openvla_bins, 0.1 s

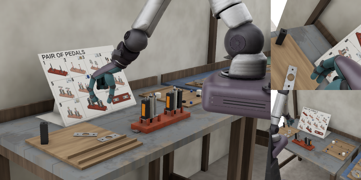R -115 31 1230, -2 97 23, -94 -10 32, 36, tips 15 21 124, 24 72 125, 6 73 125, -10 40 66, -22 39 59. Base. Camera 1261, 1 -97 -24

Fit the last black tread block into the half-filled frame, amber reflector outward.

111 133 120 128 115 125 96 128 128 128 128 128 128 128 128 128 128 128 128 128 128 128 128 128 128
